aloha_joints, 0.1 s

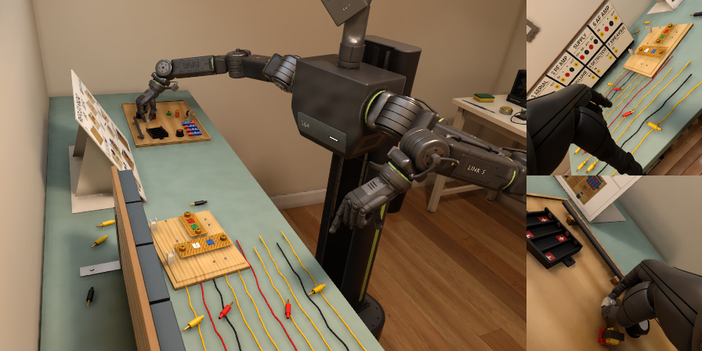R joints 129 103 -137 57 119 -54 -56, 333 -715 21, -1 0 -100, 100 2 -1, 2, tips 12 28 104, 13 50 106, 6 37 60, -8 34 53, -18 33 48. L joints 123 104 -107 130 93 -70 2, 379 360 181, 0 0 -100, -91 42 0, 60, tips 13 11 103, 13 -88 104, 5 -36 62, -9 -33 56, -18 -33 51. Torso joints 644. Base. Camera 995 784 679, -57 -67 -48, -79 61 8
[2.149, 1.817, -1.861, 2.262, 1.616, -1.219, 0.043, 0.75, 0.013, 0.011, 0.103, 0.013, -0.088, 0.104, 0.005, -0.036, 0.062, -0.009, -0.033, 0.056, -0.018, -0.033, 0.051, 2.250, 1.792, -2.385, 0.986, 2.069, -0.950, -0.984, 0.03, 0.012, 0.028, 0.104, 0.013, 0.050, 0.106, 0.006, 0.037, 0.060, -0.008, 0.034, 0.053, -0.018, 0.033, 0.048, 0.644, 0.000, 0.000, 0.000]

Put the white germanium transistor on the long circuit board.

[2.149, 1.817, -1.861, 2.262, 1.616, -1.219, 0.042, 0.75, 0.013, 0.010, 0.103, 0.013, -0.089, 0.104, 0.005, -0.036, 0.063, -0.008, -0.033, 0.056, -0.018, -0.033, 0.050, 2.240, 1.791, -2.356, 0.989, 2.052, -0.965, -0.972, 0.00, 0.015, 0.043, 0.100, 0.016, 0.035, 0.100, 0.006, 0.037, 0.057, -0.008, 0.034, 0.052, -0.017, 0.033, 0.046, 0.644, 0.000, 0.000, 0.000]
